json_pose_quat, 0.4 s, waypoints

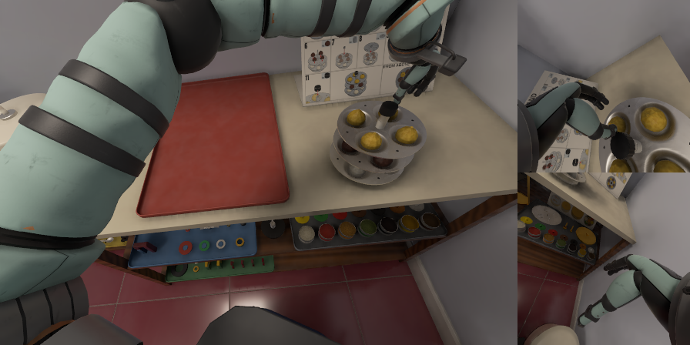R 305 -409 45, -8 7 -99, 100 -1 -8, 81, tips 13 -10 103, 18 89 104, 3 90 105. L 644 -86 184, 0 0 -100, -84 54 0, 37, tips 9 -18 104, 20 -67 105, 5 -67 106. Base. Head 22 41. Camera 199 29 473, 51 28 -81, 36 -93 -9
{"right": {"position": [0.305, -0.409, 0.045], "rotation": [0.053, -0.712, -0.701, 0.002], "gripper": 0.081, "thumb": [0.013, -0.010, 0.103], "index": [0.018, 0.089, 0.104], "middle": [0.003, 0.090, 0.105]}, "left": {"position": [0.644, -0.086, 0.184], "rotation": [0.000, -0.479, 0.878, 0.000], "gripper": 0.037, "thumb": [0.009, -0.018, 0.104], "index": [0.020, -0.067, 0.105], "middle": [0.005, -0.067, 0.106]}, "base": [0.000, 0.000, 0.000], "head": [0.381, 0.720]}

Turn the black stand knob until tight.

{"right": {"position": [0.304, -0.409, 0.045]}, "left": {"position": [0.621, -0.079, 0.184], "rotation": [0.001, -0.481, 0.877, -0.001], "gripper": 0.046, "thumb": [0.016, -0.009, 0.104], "middle": [0.005, -0.068, 0.106]}}
